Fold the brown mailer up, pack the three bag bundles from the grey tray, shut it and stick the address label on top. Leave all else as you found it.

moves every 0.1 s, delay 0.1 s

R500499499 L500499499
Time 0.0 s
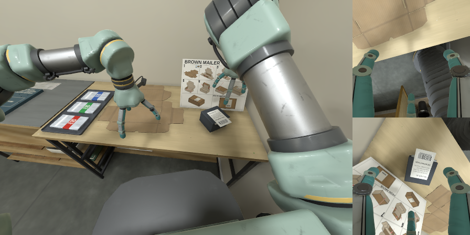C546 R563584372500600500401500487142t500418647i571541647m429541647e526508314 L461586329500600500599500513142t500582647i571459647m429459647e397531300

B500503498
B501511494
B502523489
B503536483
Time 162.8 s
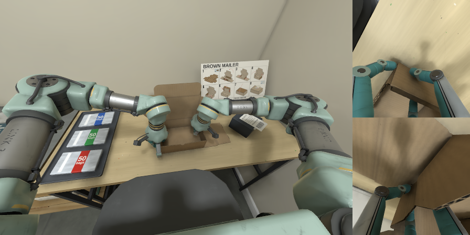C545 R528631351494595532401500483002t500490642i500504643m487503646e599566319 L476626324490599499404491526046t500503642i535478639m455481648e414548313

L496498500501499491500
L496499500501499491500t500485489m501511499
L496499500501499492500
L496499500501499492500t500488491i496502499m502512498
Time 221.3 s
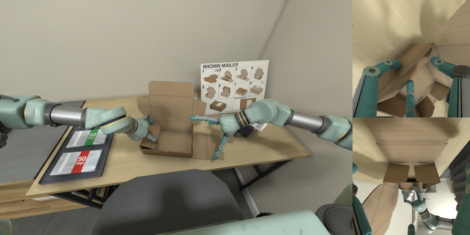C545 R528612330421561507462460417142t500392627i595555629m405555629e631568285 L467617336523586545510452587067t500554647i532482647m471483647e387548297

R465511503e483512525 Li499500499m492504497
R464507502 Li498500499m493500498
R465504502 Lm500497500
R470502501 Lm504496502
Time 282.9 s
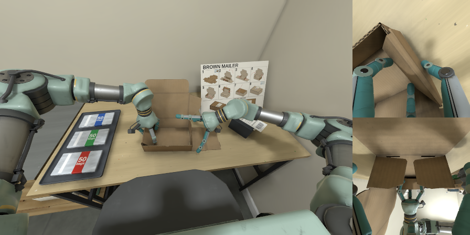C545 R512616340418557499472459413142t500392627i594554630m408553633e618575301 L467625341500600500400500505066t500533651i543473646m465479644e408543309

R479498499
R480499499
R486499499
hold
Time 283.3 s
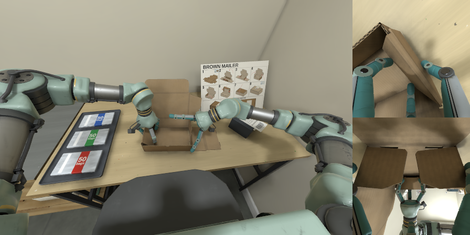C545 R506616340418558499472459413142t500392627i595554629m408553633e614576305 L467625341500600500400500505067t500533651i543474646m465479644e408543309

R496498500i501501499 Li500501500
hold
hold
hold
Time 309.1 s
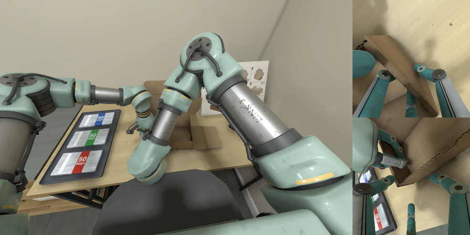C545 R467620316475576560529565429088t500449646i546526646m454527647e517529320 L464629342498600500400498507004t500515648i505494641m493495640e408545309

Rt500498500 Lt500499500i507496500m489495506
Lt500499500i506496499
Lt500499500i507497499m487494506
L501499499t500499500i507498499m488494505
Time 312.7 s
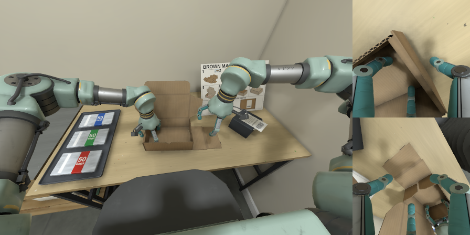C545 R540603338486599504406488468089t500447646i546527646m454527647e612536307 L469628340500600500400500499088t500552647i545474646m455474646e410545310

R516517510490530507500 L503498497500499500500
R511511506493521504500 L503498497
R505505502 L502498497500498500500
L502499497
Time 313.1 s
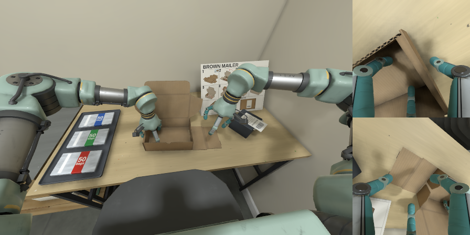C546 R544608340481598499402481496089t500447646i546527646m454527647e615542305 L470628339499600500400499498088t500552647i545474646m455474646e410545310

R499499499500500500500 L502499497500498499500
L503499498
L503499498
L503504498500499500500
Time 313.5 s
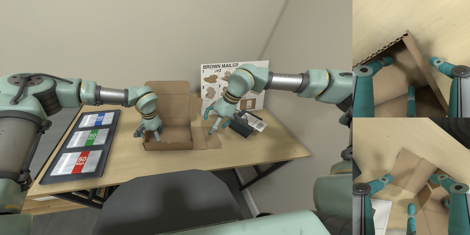C545 R544608340481598499402481496089t500447646i546527646m454527647e616542305 L471628339500600500400500497088t500552647i545474646m455474646e411545310

R499498499 L503510498
L503514498
L502514499
L501510499
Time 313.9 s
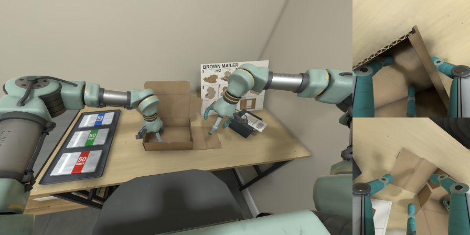C545 R544608341481598499402481496089t500447646i546527646m454527647e616542305 L472631339501600500400501496087t500552647i546475646m455475646e412548311

Lm499498501
L499510499i499498502
Li499497502m499497501
hold
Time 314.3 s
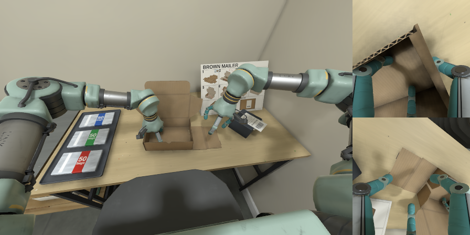C545 R544608341481598499402481496089t500447646i546527646m454527647e616542306 L473631340502600501400502496087t500553646i546476645m456476646e412548312

Li499496502m498496502
hold
R499499500 Li498495502m497495502
R498499500 Li498495502
hold
Li498495502m496494501
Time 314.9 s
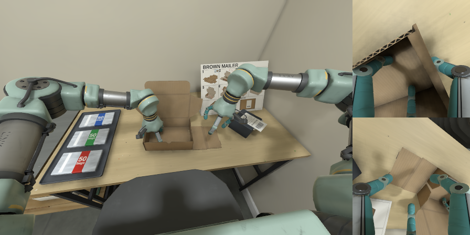C545 R544608341481598499402481496089t500447646i546527646m454527647e615542306 L473631340502600500400502496087t500552646i546475646m456475646e411548312

L500510498i498494502
hold
Lm496494501
Rt500498501i502501501m498501501 Li498494502
Rt500491502i508504502m492504502 Lm495493501
Rt500484503i516509502m484509502 Li498493501
Rt500477500i519511500m480511500 Li498493501
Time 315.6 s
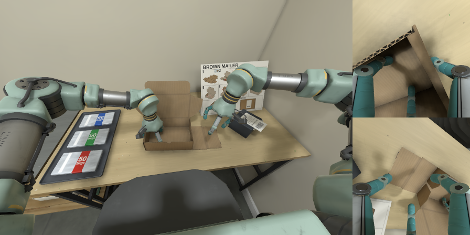C545 R544608341481598499402481496107t500438649i553531648m447531649e615542306 L472631340502600500400502496088t500552646i545475647m455475646e411548312

Rt500482499i518510498m482510498 Lm495493501
Rt500488498 Li498493501
Rt500493498
Lm495492501
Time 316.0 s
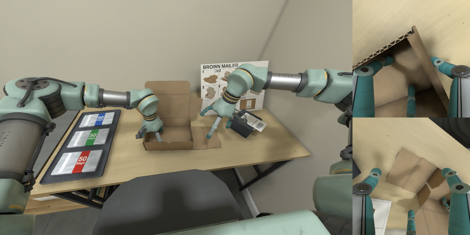C545 R544608341481598499402481496142t500419647i571540647m429540647e615542306 L472631340502600500400502496088t500552646i545475647m455475647e412548312

Rt500499500 Li498492501
R500500500t500513500i492496500m507496500 Lm494492501
R501501500i489494500m510494500
R502503500m510495500
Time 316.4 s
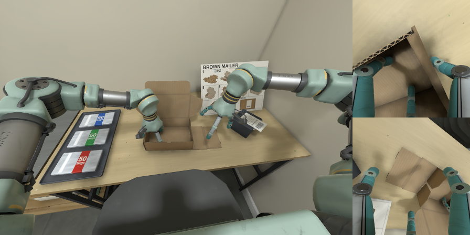C545 R544608341481598499402481496131t500428647i564537647m435537647e616542306 L472631340502600500400502496088t500552646i545474647m455474647e412548312

R504504500t500506499i491495499m509495499
R505505500t500506500i490494500m509495500 Lm494492501
R505505500t500505500i490494500m510495500
R505505500t500506500i489494500m510494500
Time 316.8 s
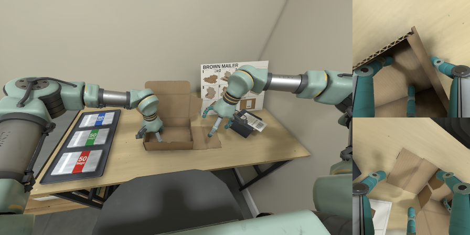C545 R545610341481598499402481496111t500435647i554531647m445532647e616543306 L472631340502600500400502496088t500552646i545474647m455474647e412548312

R504505500t500507500i490494500m510494500
R505505500t500507500i490494500m510494500
R505505500t500508500i490494497m510494499 Lm493492500
R505505500t500508500i490494494m510494495
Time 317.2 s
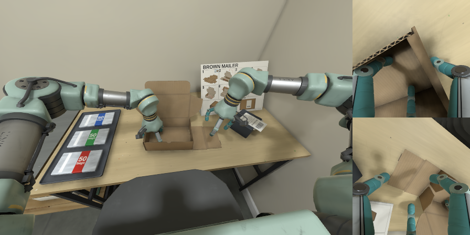C545 R547612341481598499402481496088t500443647i542524647m457525647e617545305 L472631340502600500400502496088t500552646i545474647m455474647e412548312

R504505500t500509500i490494490m510494491 Li499492500
R504505500t500508500i489494489m512493487 Lm493492500
R503505500t500511494i496498494
R503506500t500512491i497498496m504498495
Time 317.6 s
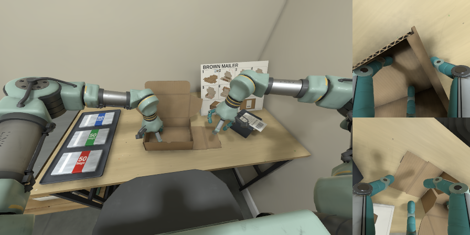C545 R548614341481598499402481496059t500453647i529516635m471517636e618546304 L472631340502600500400502496089t500552646i545474646m454473646e411548312

R503506500t500512488i498499498m502499498
R504506500t500511493i497498497m503499498 Li499492501
R504505501t500509499i490494494m510494495 Lm494493501
R503506500t500498502i499500500m499500500
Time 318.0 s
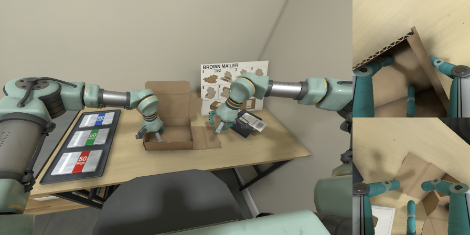C545 R550616341481598499402481496044t500469635i526515632m475515632e619547304 L472631340502600501400502496089t500552646i545474646m454473646e412548312

R503506500t500499497i502501501m497501501 Li499492502
R502506500t500500497i502501502m497502502
R502506500t500505497i493496497m507496497
R502506500t500499501i501501501m499501501e499500501
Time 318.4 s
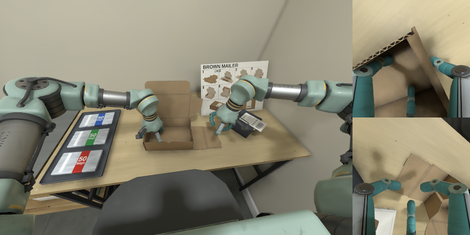C545 R550618342481598499402481496042t500469634i525514632m475514632e619548304 L472631340502600500400502496089t500552646i545474646m454473647e411548312

R502506500t500500499i503502501
R502506500t500499499 Li499491501m494494501
R501506500
R502507500
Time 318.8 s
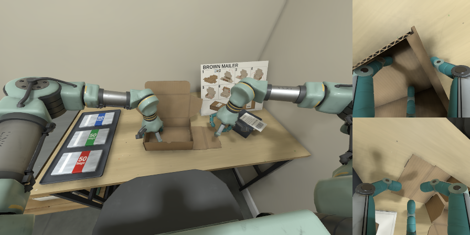C545 R551621342481598499402481496043t500470633i526515632m474515633e619548303 L472631340502600500400502496089t500552646i545474647m454473647e412548312

R502506500 Lm495495501
R502507500
R502507500
R502507500
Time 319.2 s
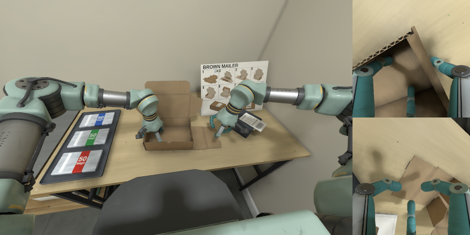C545 R552623342481598499402481496044t500470633i526515632m474515633e620550303 L472631340502600500400502496089t500552646i545474647m454473647e411548312

R501506500
R501506500 Lm495496501
R501506500
R501505500 Lm496496501
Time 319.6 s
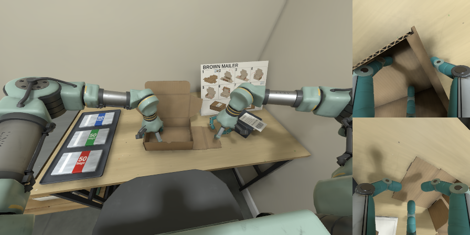C545 R552626342481598499402481496044t500470633i526515632m474515633e620551303 L472631340502600500400502496089t500552646i545474647m454473647e411548312

R501503500 Lm496496500
hold
hold
hold
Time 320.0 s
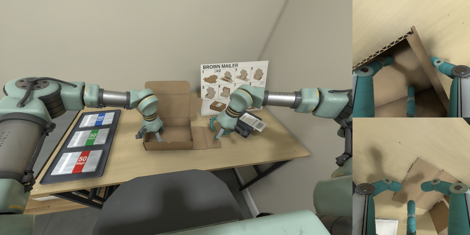C545 R553627342481598499402481496044t500470633i526515632m474515633e620551303 L472631340502600500400502496089t500552646i545474647m454473646e411548312

R500505498500501500500 Lm496497501
R501510496500502500500
R502515494 Lm497497501
R502515495500502500500 Li500490500
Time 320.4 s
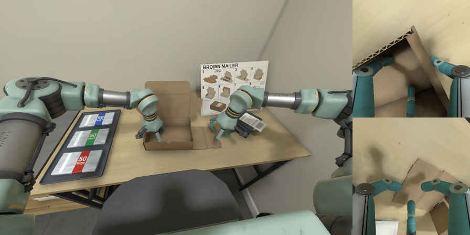C545 R553629341481598499402481497044t500470633i526515632m474515633e620553303 L472631340502600500400502496089t500552646i545474647m454473646e412548312

R501514496 Lm497497501
R498511499
R496506500 Lm497497501
R493502500500500501500
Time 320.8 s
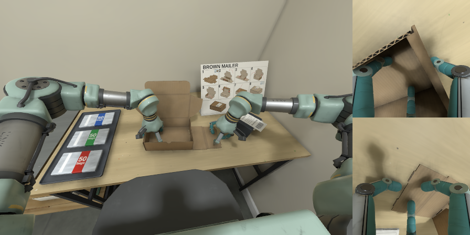C545 R553634340481598500402481499044t500470632i526515632m474515633e620555303 L472631340502600501400502496089t500552646i546473646m454473646e411548312

R493500500500500505500t500499501 Li499492501m497497501
R493499499500500510500
R495497499500500515500 Lm497498501
R495496499500500518500 Li499493501
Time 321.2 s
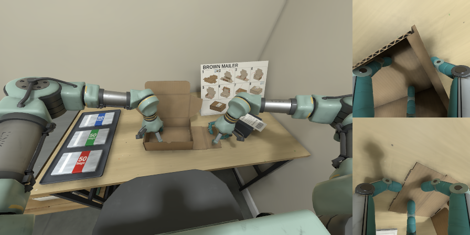C545 R551633340475597500403475499044t500469632i526515632m474515633e622557301 L473631340502600501400502496090t500552646i546472646m454473646e412548312

R496497499500500514500t500500501 Li499494502
R497500500500500509500t500501501
hold
Rt500503500 Lm498497501
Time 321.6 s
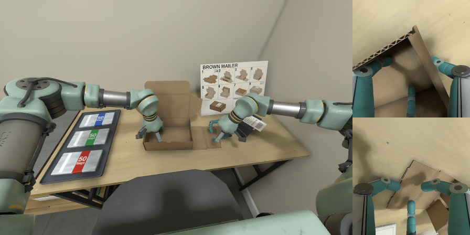C545 R550632340462593500407462499046t500467633i526515632m474515633e624558298 L472631340502600500400502496089t500552646i545473647m454474647e411549312

R496502499 Li500494501
R496500499t500504500
R496498499 Lm498497501
R495495499t500505499 Li500494501
R493490499t500506498 Lm498496501
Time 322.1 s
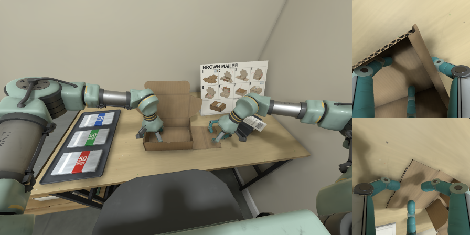C545 R550631340462592500408462499046t500466634i526515632m474515633e624558297 L472631340502600500400502496089t500552646i546473647m454474647e411548312

R491485499 Li500495501
R487481499t500508497e496491506
R484481499t500509497
R482482499t500511496 Li499494501
